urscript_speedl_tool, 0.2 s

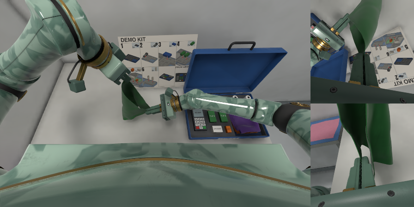R -32 521 223, -90 42 -7, -8 -1 100, 2. L -95 315 253, 26 94 24, -68 0 73, 1. Base. Head 0 63. Camera 671, 0 89 45, 100 0 0

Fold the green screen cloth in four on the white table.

speedl(in_tool([-0.003, -0.002, -0.028, 0.28, -0.19, -0.16]), a=5) # right
rq_move(255) # right
speedl(in_tool([0.022, -0.013, 0.011, -0.23, 0.12, -0.61]), a=5) # left
rq_move(255) # left
set_base([0.000, 0.000, 0.00])
set_head([0.00, 0.00])
